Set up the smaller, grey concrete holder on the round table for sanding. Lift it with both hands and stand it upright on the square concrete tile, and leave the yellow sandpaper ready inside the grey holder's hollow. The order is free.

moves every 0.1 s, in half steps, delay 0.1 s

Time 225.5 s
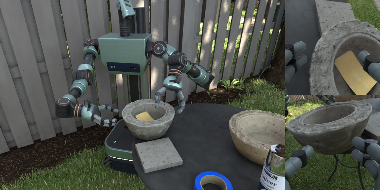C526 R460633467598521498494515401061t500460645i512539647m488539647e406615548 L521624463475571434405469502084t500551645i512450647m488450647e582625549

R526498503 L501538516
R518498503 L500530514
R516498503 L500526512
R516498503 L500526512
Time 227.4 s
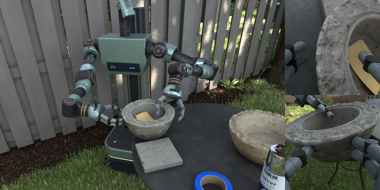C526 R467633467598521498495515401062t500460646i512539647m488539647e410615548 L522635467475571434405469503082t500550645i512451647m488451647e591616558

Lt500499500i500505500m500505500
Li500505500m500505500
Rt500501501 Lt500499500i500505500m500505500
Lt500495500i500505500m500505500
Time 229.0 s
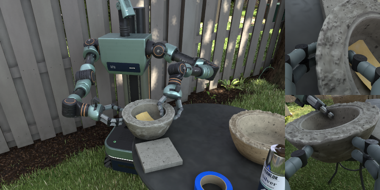C526 R467633467598521498495515401062t500460645i512539646m488539647e410616548 L522635467475571434405469503037t500528645i512474647m488474647e591616558

Ri500500501 Lt500499500i500501500
Lt500489497i500508498m500509498
Lt500475491i500517494m500519494
Lt500466484i500526489m500527489
hold
Lt500467484i500526489m500527489
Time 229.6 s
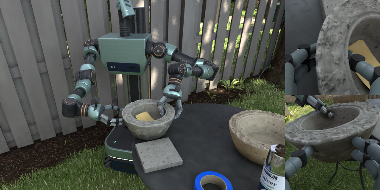C526 R467633467598521498495515401062t500460645i512539647m488539647e410616548 L522635467475571434405469503032t500526645i512477646m488476647e591617558

Li500526490m500527490
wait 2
R512496502 L494496504
R518496501 L486496504
R524496501 L478496505
R530496501 L472496505t500470486i500528489m500529489
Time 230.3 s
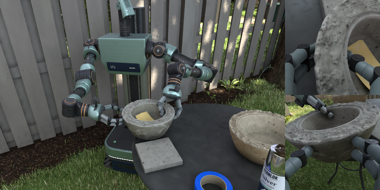C526 R467633467598521498495515401063t500459645i512539647m488539647e410615548 L521635467476571434405470502032t500524644i512476647m488474647e589621557

R538496501i500499500 L468498505
R542494501t500503501 L466496507
R542486501i500497500 L468490507
R540478499t500505501i500497500m500498500 L472482507
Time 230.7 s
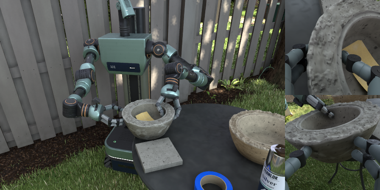C526 R468634467598521499495515401065t500458645i512542646m488539647e411614548 L519635466479572434404472500032t500517643i512469647m488468647e582630555

R540470499500504498500t500508500i500495500m500495499 L474476507
R540464501t500510500i500495501 L474470507
R536460503t500511500i500494501m500496500 L474462509t500480489
R534456503t500511500m500497500 L474456511t500482490
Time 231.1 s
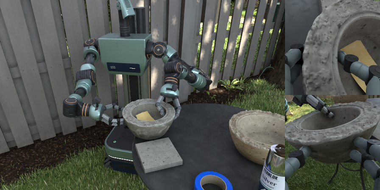C526 R469633467598522499495516401065t500456645i512542646m488535646e411615548 L519634466479573435404472499032t500512641i512464649m488463648e580632553

R532448507t500512500i500490500m500497500 L474444513i500541486m500542486
R530442509t500512499i500488499 L474434515t500485491
R528438511t500509500i500488500m500499500 L473428519
R530438509t500507500i500489500m500502500 L475430519492506502500
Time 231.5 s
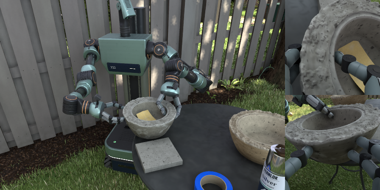C526 R469629466597523499495516401062t500460645i512546646m488532646e412616548 L519630465478573436405470499032t500509640i512461649m488460649e579630550

R530438509t500505500i500490500m500503500 L475432517
R532440507t500504501i500491500m500504500 L476434515
R530452509t500503501 L476446515
Rt500504501
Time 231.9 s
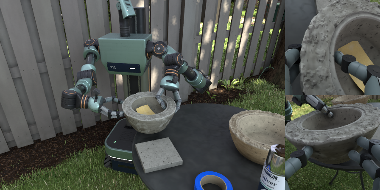C526 R469622466597523499495516401063t500460644i512546646m488534646e412615548 L519623465478573436405470499032t500508640i512461649m488459649e577629546

Rt500507500i500490500m500499500
Rt500510500i500489500m500497500
R530470507i500488500 L474464515
R528462503498506496500 L474458507492510502500
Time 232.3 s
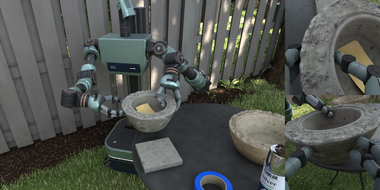C526 R469621466597522498495516401064t500459645i512545646m488535646e412615548 L519622465478573436405470499032t500508640i512461649m488459649e576629546

R526454497498510496500t500508500i500488500 L472450495492512502500
R526458491498514496500t500507500i500489500m500501500 L469452481492516502500t500487492
R521466483498516496500t500506500i500490500m500502500 L467460471492520502500
R521472479498518496500i500491500 L467466465492522502500
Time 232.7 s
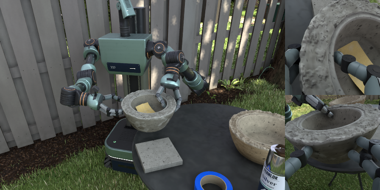C526 R468619464597523494490516402063t500459645i512545646m488533646e412615548 L518620461475573437405470503032t500508640i512460649m488459649e571631542

R521470479496518496500m500502500 L467466463492522504500
R521470481496518496500i500490500m500501500 L465462465492522504500
R521468481498518496500t500507500i500489500m500499500 L465460467490522502500
R521468479498520494500t500508500 L465460467490520502500
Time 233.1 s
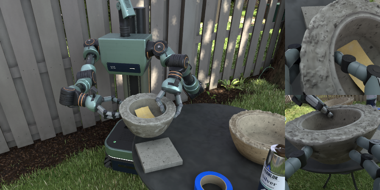C526 R467619458596523484480516403064t500459644i512546646m488535646e412615548 L516621450467574441406469513032t500508640i512460649m488459649e562633536

R521468477496520494500t500509500 L463460465490520502500
R521468479498520496500i500488500m500499500 L463460465492522502500
R521466477498518496500 L463458467490522502500
R521466477496518496500t500508500i500489500 L463456469490520504500
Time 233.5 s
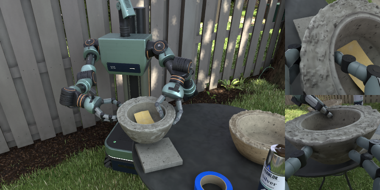C526 R466619452594523474470516406063t500459644i512546646m488534646e412616549 L514621440461574445408469523032t500508640i512460649m488459649e553632529

R521466475496518496500 L463454469490520504500
R521466475498520496500 L461454467490520502500
R521464477498520494500 L461454469490520502500
R523464483498518494500m500501500 L463452477490520504500
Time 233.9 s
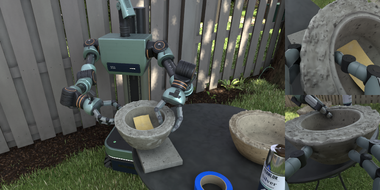C526 R465620446591523465461516409063t500459644i512545646m488534646e413614548 L512622429456574449411469532032t500508640i512460649m488459649e546627523

R524464489496516496500t500507501 L466452489490518504500
R526472497 L468460505
R526480501 L470468515
R524486503t500509500m500499500 L473474521
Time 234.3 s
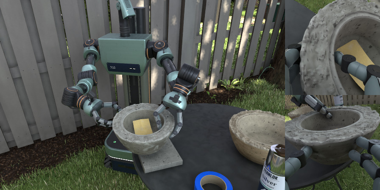C526 R465620443588523458454515412064t500458645i512545646m488534646e414616548 L511622422452573452413469539032t500508640i512460649m488459649e541622519

R524486503 L473472519
R524484503t500510500i500490500 L471472519
R524484503 L471472519
R524482503t500509500 L471472519
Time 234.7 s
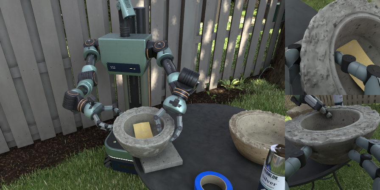C526 R465625443588523458454515412064t500458645i512545646m488534646e414617549 L511627422452574452413469539032t500508640i512460649m488459649e542624520

R524486501i500490500 L473478519492508504500
R524486499t500508500i500491500m500501500 L471482517
R524488497 L470486513
R524488495m500499500 L470490513
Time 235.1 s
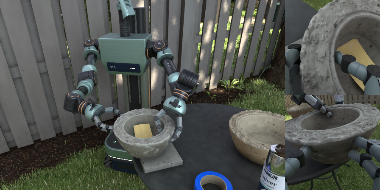C526 R465627444588522458455513412064t500457644i512543646m488534646e413617549 L511628423452573451413470540032t500508640i512460649m488459649e543626521

R522490495m500501500 L472494511
R516486497t500512500i500493500m500499500 L482496507
R508486502t500513500i500492500 L492498500
R500486504t500510500i500493500 L502498496
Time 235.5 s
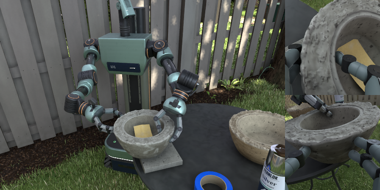C526 R465628444588521458455513412064t500456644i512542646m488534646e413617549 L511628423452572450414471541031t500510640i512462649m488461648e543626522

R492486506 L508500492
Rt500507500i500494500 L504498494t500479489i500536488m500536488
Rt500503500i500498500m500501500 L500498496t500477489i500532489m500533489
R498496500t500503500i500498500m500499500
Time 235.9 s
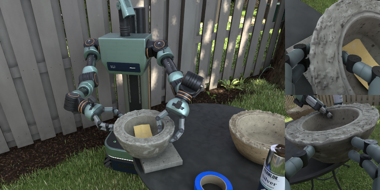C526 R464627445588521456453514413055t500463645i512537646m488533646e414621550 L513629423449571451415469543031t500517642i512470648m488468648e544625521

Rt500500501i500501500m500504500
Rt500497500i500503500m500506500
Rt500496500i500503500
R498496502t500495500i500504500m500505500
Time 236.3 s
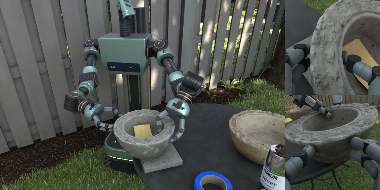C526 R464627445587521456453515413059t500461645i512538646m488537646e414621550 L513629422449571451415469543031t500518642i512470648m488468648e544624521

R494496508t500488500i500509500m500510500 L506498492
R486496514t500490500 L514498486
R477498521t500495500 L521496479
R469500527i500503500 L529496473t500473487m500529490
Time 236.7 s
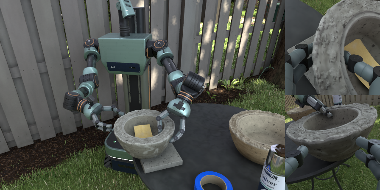C526 R462626447587521456452515413078t500451645i512546647m488546646e414623551 L514629422448571452416468544032t500521643i512473648m488471648e544624521

R457500539 L537496471
R448498552500500500500 L541496471
R442498562500504500500 L545496473t500468485i500524490
R436498568500508500500 L547496474
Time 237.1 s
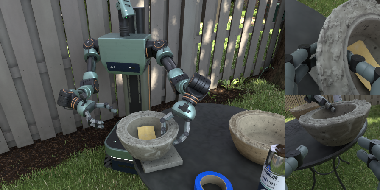C526 R452626455587521455452515414079t500451645i512547647m488547646e412633557 L518629417447570453417468545032t500524644i512477647m488475648e544619519

R432498574500514500500 L547496474
R426498576500520498500 L543496477
R423498581500524498500 L533496481
R423498579500524500500 L526496487
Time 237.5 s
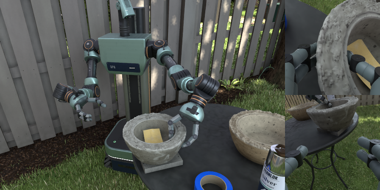C526 R437627470581521445441515420079t500451645i512547647m488547646e409648569 L525629413448571452416468544031t500524644i512476647m488475647e544612516

R425498579500522500500 L510494498t500467484i500523491m500523491
R425498579500522500500 L504496502
R426498576500522498500 L504496504
R425498579500524498500
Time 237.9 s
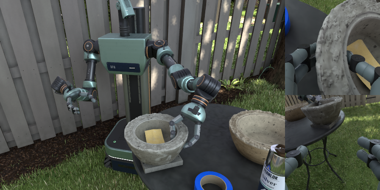C526 R421626486570521432429515432079t500451645i512547647m488548646e400660585 L526629412448571452416468544031t500524643i512476647m488475647e544610516

R425498579500524500500
R427498578500524500500
R440498564498518500500
R456498547498514500500
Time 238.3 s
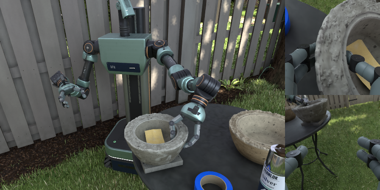C526 R405627501557521421418516445079t500451645i512547647m488548646e381663607 L526629412448571451416469544031t500523643i512475647m488474647e544611516

R477496525 Lt500467483
R492498510
R500498502
hold
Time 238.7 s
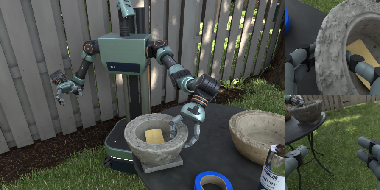C526 R400627505554521418416515448079t500451645i512547647m488548646e369660618 L526629412449571451416469544031t500523643i512475647m488474647e544611516

hold
hold
hold
R502496502 Li500524492m500524492
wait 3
Lt500482493i500512497m500513497
Lt500501500i500501500m500501500
Lt500501500i500499500m500499500
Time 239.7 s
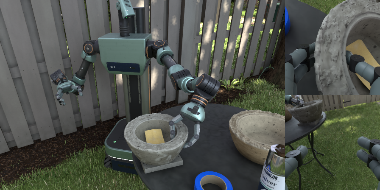C526 R400626505554521418416515448079t500451645i512547647m488548646e369660618 L526629412449571451416469544032t500523643i512474648m488473648e544611516

Lt500502500i500497500m500497500
Lt500502500i500496500m500496500
Lt500507500i500490499m500491499
Lt500518501i500484499m500485499
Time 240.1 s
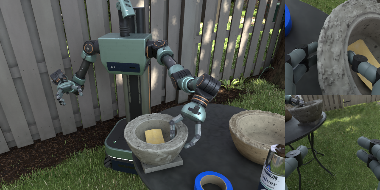C526 R401626505554521418416515448079t500451645i512547647m488548646e369660618 L526629412449571451415469543041t500528644i512471648m488470648e544611516

Lt500527501i500482499m500482499
Lt500516501m500487499
Lt500506500
hold
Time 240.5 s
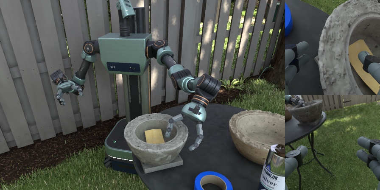C526 R401626505554521418416515448079t500451645i512547647m488548646e369660618 L527629412449571451415469543081t500551645i512454647m488453647e545611516

Lt500498500
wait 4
L498498500
L496496500
hold
hold
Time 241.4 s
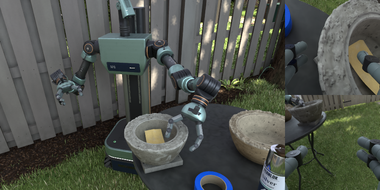C526 R401626505554521418416515448079t500451645i512547647m488548646e369660618 L526629412449571451415469543080t500549645i512452647m488452647e544611516

hold
L498474500
L494450498
L490430498
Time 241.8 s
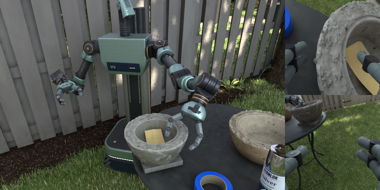C526 R401626505554521418416515448079t500451645i512547647m488548646e369660618 L526625412449571451415469543080t500549645i512452647m488452647e544610516

L488424502
L488420514
L487422528
L487426544
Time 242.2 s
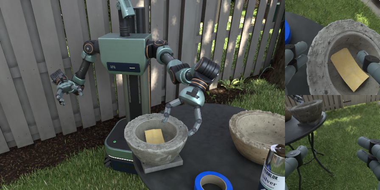C526 R400626505554521418416515448079t500451645i512547647m488548646e369660618 L523610413449571451415469543080t500549645i512452647m488452647e542602513

L486428558
L486430566
L484430569
L488440558
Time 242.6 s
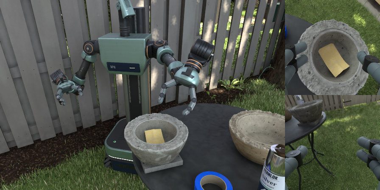C526 R401626505554521418416515448079t500451645i512547647m488548646e369660618 L521596424450571450415469543080t500549645i512452647m488452646e544605514

L490454546
L495474526
hold
R500498502
